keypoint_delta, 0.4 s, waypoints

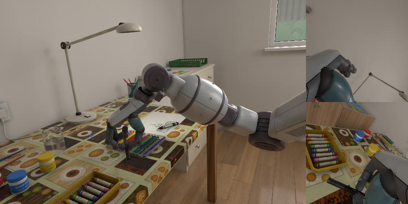R -115 324 612, 0 100 0, -100 0 -9, 0, tips 24 43 133, 27 69 135, 9 55 81. L -293 56 270, 43 6 90, 85 31 -43, 119, tips 21 13 152, 30 -130 154, 6 -130 154. Camera 376, -2 27 96, 100 8 0

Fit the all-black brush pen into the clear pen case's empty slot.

R557499567504500490499501513t500503499i500498499m500500500 L500500500
